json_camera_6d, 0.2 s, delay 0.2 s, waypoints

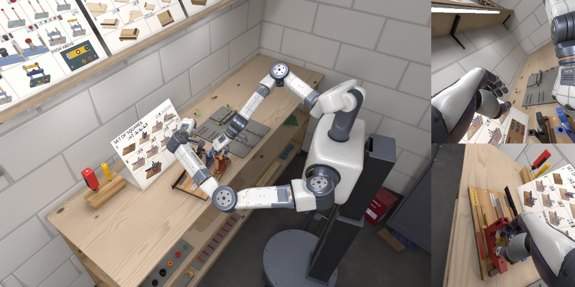R 26 76 1587, 0 71 70, -92 28 -28, 10, tips 15 29 125, 15 65 125, 6 43 74, -10 40 66, -21 39 59. L -110 -64 1483, 11 19 98, -16 97 -17, 18, tips 15 -31 124, 21 -64 125, 4 -63 125, -12 -64 122, -27 -66 110. Base. Camera 1253, -1 -72 -70
{"right": {"position": [0.026, 0.076, 1.587], "rotation": [0.393, 0.644, -0.656, -0.919, 0.278, -0.277], "gripper": 0.010, "thumb": [0.015, 0.029, 0.125], "index": [0.015, 0.065, 0.125], "middle": [0.006, 0.043, 0.074], "ring": [-0.010, 0.040, 0.066], "little": [-0.021, 0.039, 0.059]}, "left": {"position": [-0.110, -0.064, 1.483], "rotation": [0.981, 0.134, -0.140, -0.157, 0.973, -0.171], "gripper": 0.018, "thumb": [0.015, -0.031, 0.124], "index": [0.021, -0.064, 0.125], "middle": [0.004, -0.063, 0.125], "ring": [-0.012, -0.064, 0.122], "little": [-0.027, -0.066, 0.110]}, "base": [0.000, 0.000, 0.000]}

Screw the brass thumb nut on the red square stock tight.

{"right": {"position": [0.023, 0.075, 1.588], "rotation": [-0.175, 0.688, -0.704, -0.984, -0.115, 0.133], "gripper": 0.000, "thumb": [0.016, 0.038, 0.122], "index": [0.017, 0.056, 0.123], "middle": [0.006, 0.043, 0.071], "ring": [-0.010, 0.041, 0.062], "little": [-0.021, 0.039, 0.057]}, "left": {"position": [-0.110, -0.064, 1.484], "rotation": [0.981, 0.134, -0.140, -0.157, 0.973, -0.171], "gripper": 0.018, "thumb": [0.015, -0.031, 0.124], "index": [0.021, -0.064, 0.125], "middle": [0.004, -0.063, 0.125], "ring": [-0.012, -0.064, 0.122], "little": [-0.027, -0.066, 0.110]}, "base": [0.000, -0.001, 0.000]}
